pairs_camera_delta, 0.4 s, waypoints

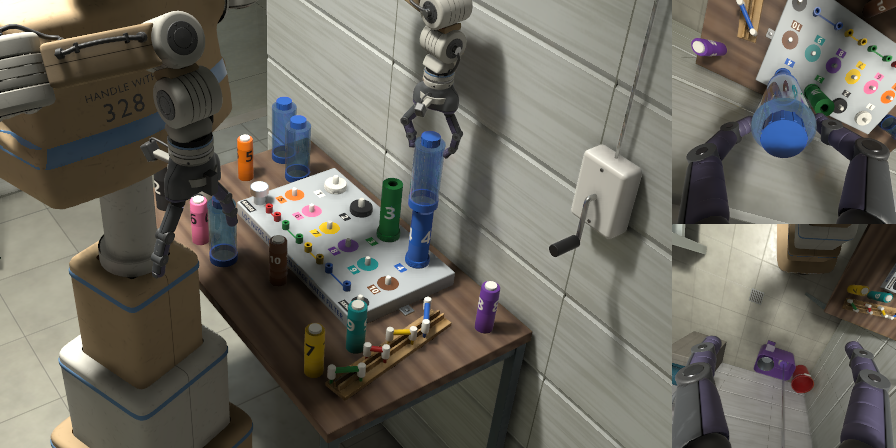R -197 25 1370, -4 79 61, 61 -47 64, 126, tips 0 -74 146, 0 74 147. L 191 -158 1969, -5 79 61, -89 -31 33, 55, tips 0 36 146, 0 -36 147. Base. Camera 1410, 4 -79 -61

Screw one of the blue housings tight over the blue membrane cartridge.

R: position x=+0 y=+0 z=+0 rotation rx=+0.0 ry=+0.0 rz=-0.1 | L: position x=+0 y=+0 z=+0 rotation rx=-0.1 ry=+0.5 rz=+0.3 grip=-15 thumb thumb_x=+0 thumb_y=-19 thumb_z=-4 index index_x=+0 index_y=+28 index_z=-7 | base forward=+0 left=+0 turn_left=+0.0
